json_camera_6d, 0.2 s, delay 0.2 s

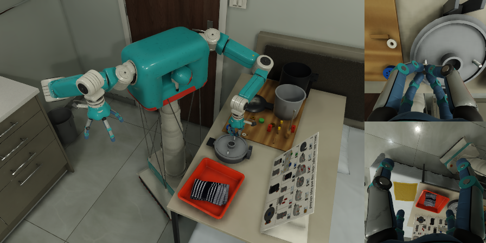R -299 25 1123, 3 72 70, 81 -43 40, 126, tips 0 -73 123, 72 0 123, 0 72 123, -72 0 123. L 286 65 1579, 3 72 70, 34 65 -68, 8, tips 0 9 122, 12 0 122, 0 -13 122, -11 0 122. Base. Camera 1239, -3 -72 -70
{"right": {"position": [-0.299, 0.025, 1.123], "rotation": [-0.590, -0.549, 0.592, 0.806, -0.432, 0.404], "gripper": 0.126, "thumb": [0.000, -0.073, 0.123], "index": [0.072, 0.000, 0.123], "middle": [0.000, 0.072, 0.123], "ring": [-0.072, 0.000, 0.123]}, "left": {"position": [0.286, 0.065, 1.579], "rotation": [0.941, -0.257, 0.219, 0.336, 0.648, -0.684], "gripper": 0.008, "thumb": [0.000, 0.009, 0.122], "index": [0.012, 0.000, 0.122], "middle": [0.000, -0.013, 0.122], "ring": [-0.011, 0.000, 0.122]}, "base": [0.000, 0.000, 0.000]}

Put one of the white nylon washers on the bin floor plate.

{"right": {"position": [-0.299, 0.025, 1.123], "rotation": [-0.590, -0.548, 0.592, 0.807, -0.432, 0.404], "gripper": 0.126, "thumb": [0.000, -0.073, 0.123], "index": [0.072, 0.000, 0.123], "middle": [0.000, 0.072, 0.123], "ring": [-0.072, 0.000, 0.123]}, "left": {"position": [0.286, 0.071, 1.584], "rotation": [0.941, -0.257, 0.220, 0.336, 0.647, -0.684], "gripper": 0.000, "thumb": [0.000, 0.007, 0.121], "index": [0.007, 0.000, 0.120], "middle": [0.000, -0.008, 0.120], "ring": [-0.005, 0.000, 0.119]}, "base": [0.000, 0.000, 0.000]}
